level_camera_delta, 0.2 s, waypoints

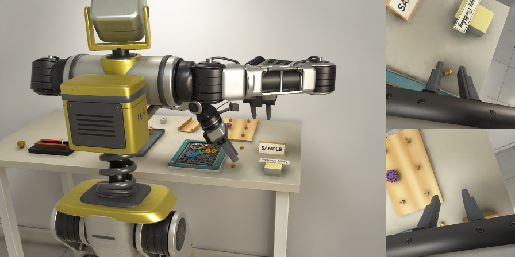R 227 482 1406, 15 91 38, 93 0 -38, 40. L 110 546 1208, 51 86 -3, -6 0 -100, 27. Base. Camera 1387, -1 35 94, 100 3 0

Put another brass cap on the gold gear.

R500500500 L500510499 B500500500
